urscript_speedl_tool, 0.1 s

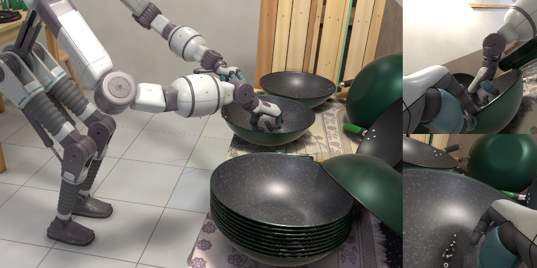R 269 769 1513, 8 98 19, 98 -12 17, 7, tips 24 38 133, 26 78 135, 9 54 93. L 166 691 1680, 37 74 -56, -41 67 62, 0, tips 22 -54 151, 30 -71 153, 6 -72 154. Base. Camera 1347, 1 46 89, 100 -2 0

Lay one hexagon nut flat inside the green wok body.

speedl(in_tool([0.013, 0.018, 0.005, -0.03, -0.21, -0.71]), a=5) # right
rq_move(240) # right
set_thumb([0.000, 0.000, 0.000]) # right
set_index([0.000, 0.000, 0.000]) # right
set_middle([0.000, 0.000, 0.000]) # right
speedl(in_tool([0.000, 0.000, 0.000, 0.00, 0.00, 0.00]), a=5) # left
rq_move(255) # left
set_thumb([0.000, 0.000, 0.000]) # left
set_index([0.000, 0.000, 0.000]) # left
set_middle([0.000, 0.000, 0.000]) # left
set_base([0.000, 0.000, 0.00])
